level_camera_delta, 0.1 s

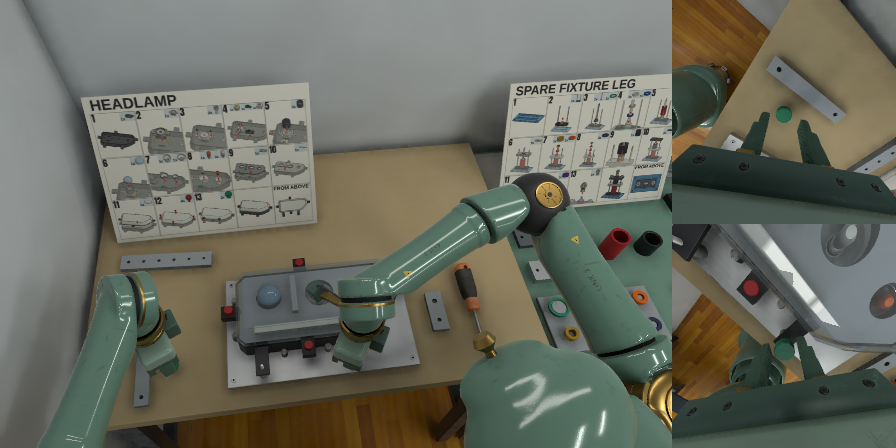R 65 834 314, -1 100 0, 37 0 93, 35. L -262 838 301, -1 100 -1, -54 0 84, 40. Base. Camera 902, 3 82 57, 100 -4 0

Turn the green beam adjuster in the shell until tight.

R500500500500500500479 L500500500
